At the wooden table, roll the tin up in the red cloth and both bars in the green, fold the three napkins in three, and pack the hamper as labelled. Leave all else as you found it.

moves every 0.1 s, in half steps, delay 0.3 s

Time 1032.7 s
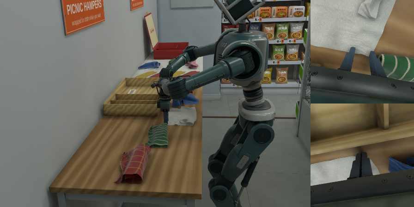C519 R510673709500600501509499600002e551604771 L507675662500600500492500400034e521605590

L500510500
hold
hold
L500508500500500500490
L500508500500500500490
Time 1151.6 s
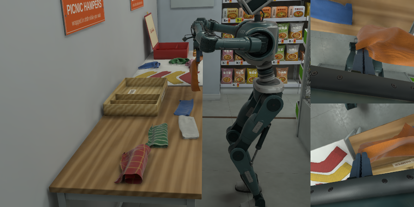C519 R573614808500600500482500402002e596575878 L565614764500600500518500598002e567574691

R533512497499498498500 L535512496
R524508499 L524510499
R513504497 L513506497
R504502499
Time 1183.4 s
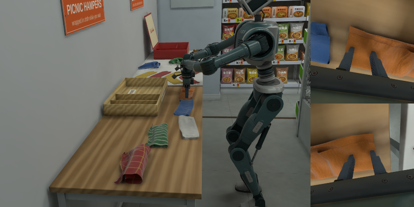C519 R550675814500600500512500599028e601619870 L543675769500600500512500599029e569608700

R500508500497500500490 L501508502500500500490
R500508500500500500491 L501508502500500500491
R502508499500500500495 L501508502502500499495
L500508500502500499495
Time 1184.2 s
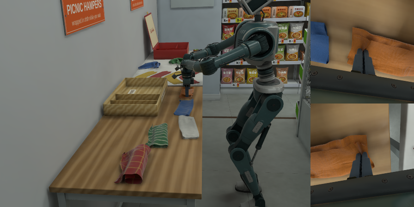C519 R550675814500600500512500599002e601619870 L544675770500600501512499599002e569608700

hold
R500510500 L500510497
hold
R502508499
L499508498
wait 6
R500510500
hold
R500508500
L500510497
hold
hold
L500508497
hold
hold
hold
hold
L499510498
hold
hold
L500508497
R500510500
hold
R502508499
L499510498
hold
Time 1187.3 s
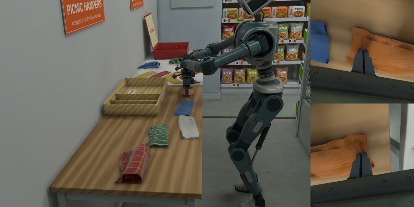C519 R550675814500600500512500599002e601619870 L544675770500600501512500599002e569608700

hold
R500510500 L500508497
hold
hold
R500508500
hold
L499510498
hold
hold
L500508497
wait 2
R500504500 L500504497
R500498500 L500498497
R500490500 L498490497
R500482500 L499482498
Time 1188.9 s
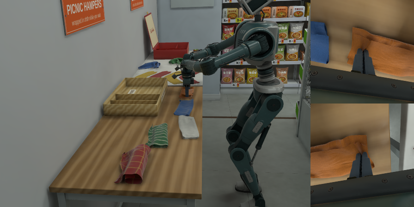C519 R550675814500600500512500599002e601619870 L544675770500600500512500599002e569608700

R501478502 L499478498
R501478502 L499480498
R498480501 L499482498
R498482501 L502484499
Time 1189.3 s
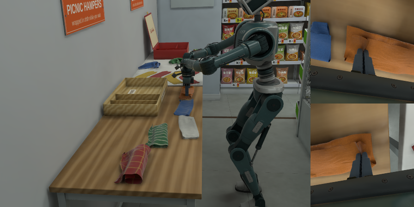C519 R550672814500600500512500599002e601618870 L543672769500600500512500599002e569607699

R501486502 L502488499
R501492502 L500492500
L499496498
R498500501
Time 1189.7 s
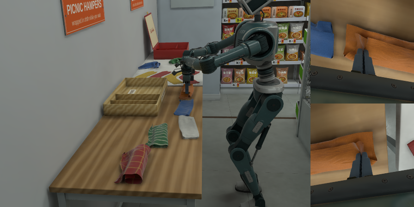C519 R550668814500600500512500599002e600616871 L544668769500600501512499599002e568605699

hold
hold
R501506502 L500506500
R501512502 L500512500
R501518502 L500518500
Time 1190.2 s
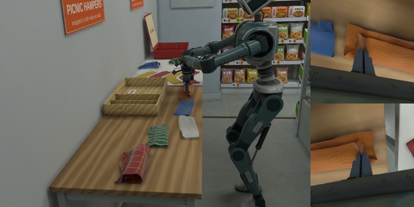C519 R550668814500600500512500599002e600616871 L543668769500600501512499599002e568605699

R500520500 L500520500
R500520500 L500520500
R500518500 L500518500
R500514500 L500514500
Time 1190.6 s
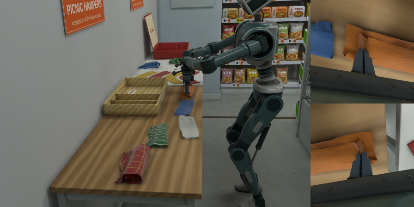C519 R550670814500600500512500599002e601617870 L543670769500600501512499599002e569607699

R500510500 L500510500
L500506500
R500502500
hold
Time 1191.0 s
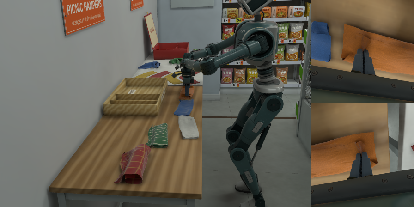C519 R550674814500600500512500599002e601619870 L543674769500600500512500599002e569608700

hold
hold
R500500503500500500532 L499500496500500500532
R501500504 L498500494
R501502507 L499500493
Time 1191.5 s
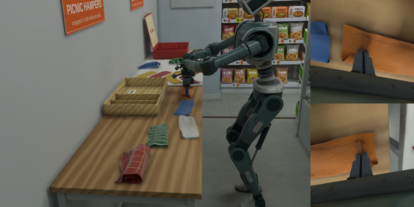C519 R550674814500600500512500599002e601619870 L543674769500600500512500599002e569608700

R502502509 L501502492
R501502512 L500502490
R500500510 L497502490
R502502509 L498500491
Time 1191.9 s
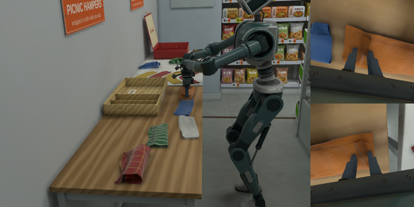C519 R551674815500600500512500599034e602619871 L543674768500600500512500599033e570608698

R501502507 L498502491
R502502506 L499502493
R501500504
hold
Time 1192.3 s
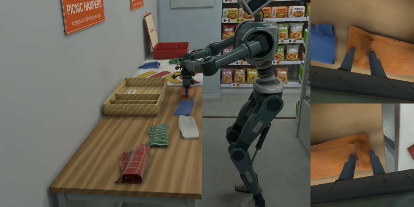C519 R551675817500600500512500599034e603619872 L543674766500600500512500599034e570608697

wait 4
R500502500 L500502500
R500506500 L500504500
R500506500
R500504500 L502506499
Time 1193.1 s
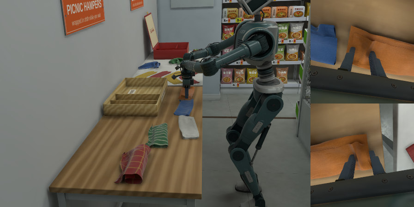C519 R551675818500600500512500599034e603619872 L543675765500600500512500599034e570608696

R500504500
L502504499
R506504501 L506502498
R513502500 L515502496
R522502498 L525502496
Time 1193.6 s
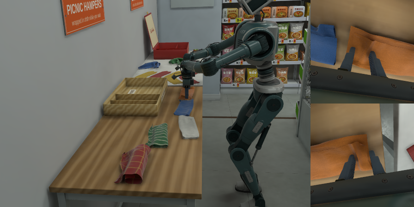C519 R551675817500600500512500599034e603619872 L543675765500600500512500599034e570608696

R528502496 L530504496
R530504496 L532504498
R529504498 L532502498
R529502498 L532502495
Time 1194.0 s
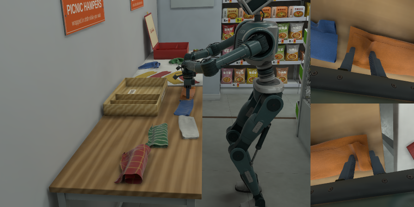C519 R554675817500600500513500599034e605619874 L546675765500600500512500599034e571609694

R530502496 L532504495
R530504496 L533504497
R530504496 L533502497
R530502496 L533502497
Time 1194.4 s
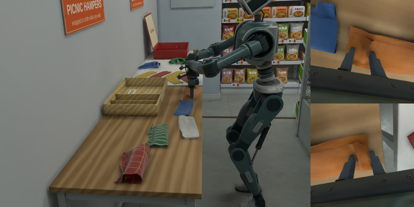C519 R560675817500600500513500599034e608620876 L553675764500600500512500599034e572610692

R529504498500498497500 L530504496
R526504497 L528504496
R524502499 L525502496
R519502498 L520502497
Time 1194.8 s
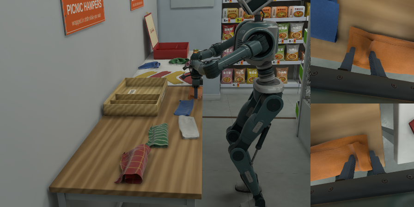C519 R565675816500600500512501599034e610621878 L559675764500600500512500599034e573611690

R513504500 L514504499
R507504499
hold
hold
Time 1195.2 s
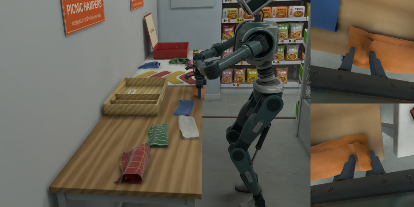C519 R570675815500600500512500599034e612621879 L564675763500600500512500599034e573612689

R502486499502496499510 L500486500499506498510
R502468499501490502500 L502468499500512500500
R503458498502480506500 L501460502501520504500
R506462495502474509500 L506466501502528509500
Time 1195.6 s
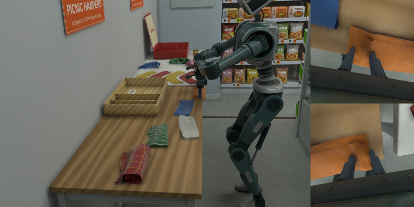C519 R570675815501600500511500599037e612621879 L564674763500600500513500599034e573611689

R508474494503470510500 L507476502501532512500
R507484492504468512500 L508484501500532513500
R507490492504468515500 L510492503498530514500
R509494493504470515500 L510494503498530514500
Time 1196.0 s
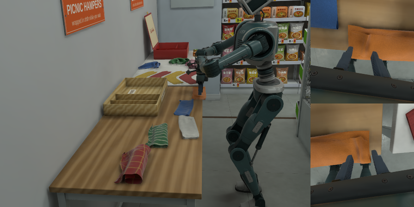C519 R571667814495600501494499600044e611618880 L565667763495600501531501595044e572608688

R509496493506470513500 L508494504497530515500
R510496490508470514500 L508496501497530515500
R508498491508470514500 L510498503497530515500e495488504
R510498490508470514500 L510498503497530515500
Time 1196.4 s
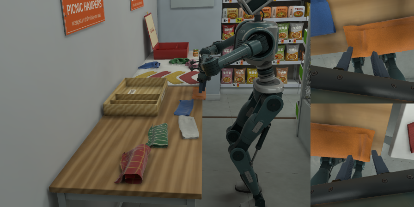C519 R573665813483599502470492595044e611617881 L567665764483599502553508584044e572606688

R509498493508472514500 L510498503495528517500
R509498493510472515500 L510500503495528517500
R509500493510472515500 L510500503492528516500
R508500491511472514500 L510500503492528516500
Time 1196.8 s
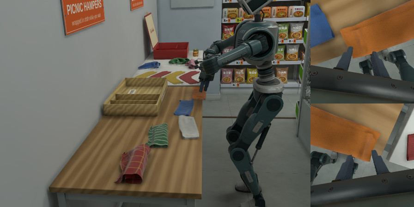C519 R575665811474596504453484587044e611616881 L569665764474596503567516573044e571604689

R508502491513472513500 L510500503491528517500
R508502491514472514500e490496497 L511500501491528517500
R511502491514472514500 L511502501491528517500
R509502493514474514500 L508502501489526519500
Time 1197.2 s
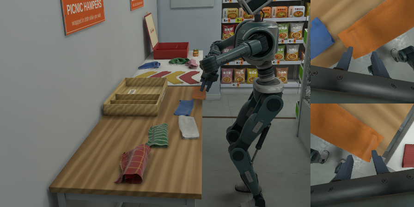C519 R577665809463593505439471574044e610616881 L571665765463593505578528557044e570603691

R509504493515474516500 L510504503489526519500
R509504493515474516500 L510504503489524519500e492494529
R509506493517476515500 L510506503488524520500
R509506493517478515500 L510506503488524520500
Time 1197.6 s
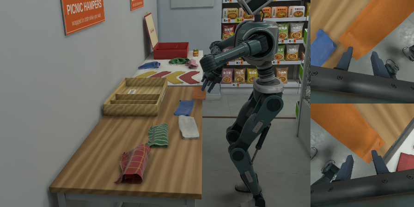C519 R579665807451587506430457557044e609616879 L573665765452587506582543538044e568603695

R509508493518478516500 L511508501485524520500
R509508493518478516500 L511506501485522520500
R509508493521478517500 L510508503486522521500
R509508493522478515500 L510508503485520520500
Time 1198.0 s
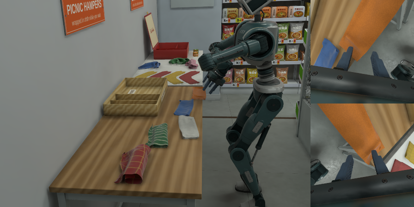C519 R581667806441580508428443538044e607618877 L575667766441580508580557519044e567603702

R508508494518480514500e484502480 L508508501485518520500
R506506495517484512500 L508506501487516516500
R505504496513490510500 L507504502490512513500
R505504496509492505500 L504502502492508509500
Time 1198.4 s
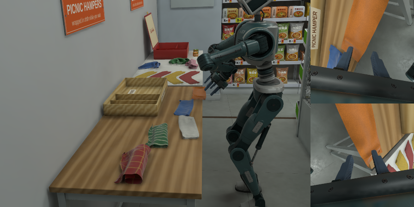C519 R583668804431572509430430518044e605620873 L578668766431572509572569500044e567604710

L503502500
hold
R499500498500500500500
hold
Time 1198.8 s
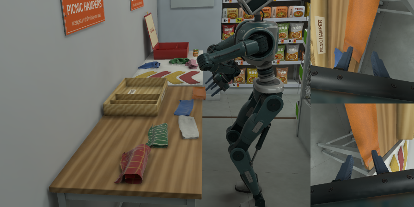C519 R583669804427567509433426508044e603621870 L579669766427567509567574491044e567605715

hold
R498506501501500504500 L497506500501500504500
R496512501501500507500 L493512501502500509500
R491520502501500512500 L490518503501500512500e504510518
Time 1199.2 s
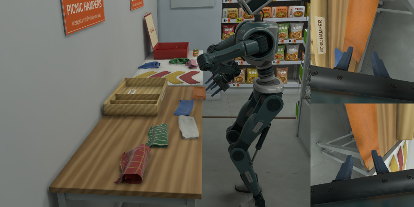C519 R583669803427567509433426508044e603621870 L579669766427567509567574491044e567605714

R486524501501500514500 L487522503501500514500
R481522502502500519500 L481522502502500516500
R477516503502500519500e509516495 L477518503504500518500
R475512504502500519500e513516500 L475512504504500518500
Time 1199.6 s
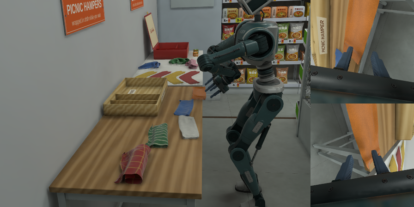C519 R581673804422561510439421507044e603623869 L577672767422561510561579492044e568607717

R475506504501500514500e514514502 L478506505502500516500e506516501
R481504502501500512500e512510503 L481504502501500512500e505518491
R486502501502500509500e512510503 L487502500501500507500e506516488
L493500501501500504500
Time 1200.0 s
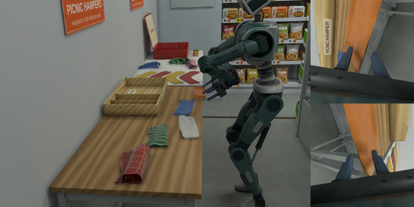C519 R576675804414550511450414506044e606626869 L572675767415551511550586494044e569610719

hold
R500500500
hold
R500500500500500500460 L500500500500500500460
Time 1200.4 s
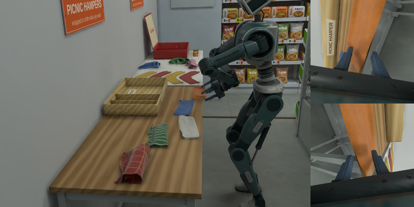C519 R575675804412547511453412505044e607627869 L570675767413547511547588494044e570612717

R500500500500500500460 L500500500500500500460e503506495
R500498500500500500460 L500498500500500500462e504510489
R500496500 L500498500e504512486
R498496501 L500496500e506512485
R498496501500500503500 L500496500500500503500e506512488
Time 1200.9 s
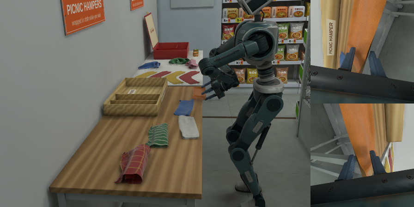C519 R575675805412547511453412505027e607627869 L570675767413547511547588494024e570613716

L500498500e506512488
R502500499e507506502 L501500502e506512488
Re511508504 L500500500e504510486
Re515510506 L500500500e504510486
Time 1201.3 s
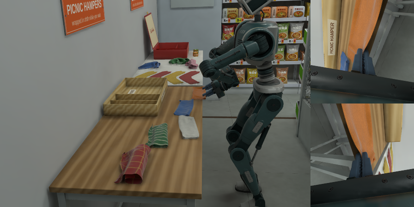C519 R574674805412546511455411506002e607627869 L570674767412546511546589494002e571616714

R501500502 Le506510488
R501500502500500500500
hold
hold
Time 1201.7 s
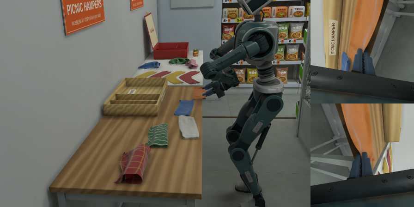C519 R574674804412546511455411506002e609628870 L570674767412546511546589494002e572618711

hold
R496488501 L498488501e502502486
R492474499 L494472502e503504472
R486456501500500497500 L487456503502500499500e505502461
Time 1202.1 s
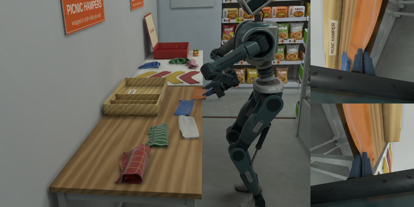C519 R575674805412545511455411506002e609628870 L570674767412546511546589494002e572618711

R482448504 L480448503502500499500e498492466
R474444505500500497500 L474446505499500498500
R469448506 L468448508499500498500
R465450510499500498500 L465450510500500497500
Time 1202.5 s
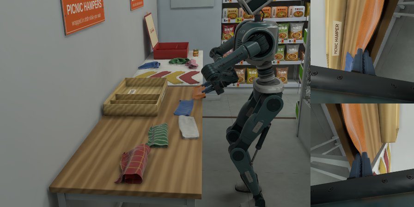C519 R572666805412547511453412505002e607624872 L567666768413548511547588494002e573618704

R463454511499500498500 L462454510
R460454511500500497500 L462454513499500498500
R462454510499500496500 L460454511499500498500e483450498
R462454510 L460456511500500497500e483446498
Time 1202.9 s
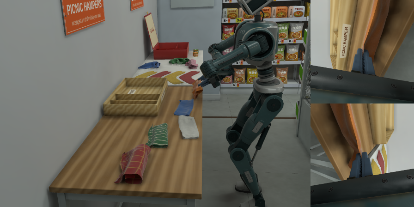C519 R564654807413549511451413506002e605618875 L559654770414549511549587494002e570611701

R462456510499500498500 L460456511500500497500
R460456511500500497500 L462456513499500496500
R462454513500500497500 L463456511
R466458512500500497500 L465460510500500497500
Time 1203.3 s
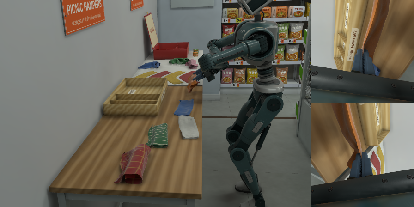C519 R557646809415551511450414506002e604611878 L552646772415551511550586494002e567601701

R471466508 L469464509
R477474506499500498500 L478472507
R485480504 L485482504
R492490503 L491490502499500498500
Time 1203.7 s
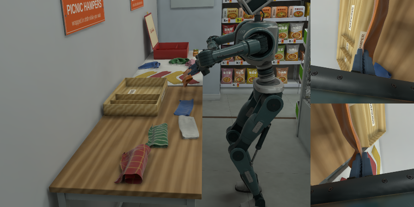C519 R549637811416553511448415506002e603604881 L545637774416553511553585494002e566595699

hold
hold
hold
hold
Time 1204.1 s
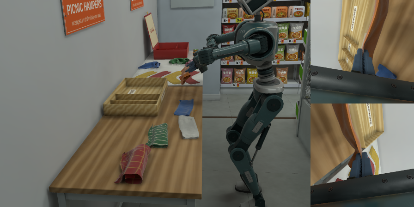C519 R547635812416553511447415507002e603603881 L542635775416554510553584493002e566594699

hold
L501502502
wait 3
B503501500
B513505500
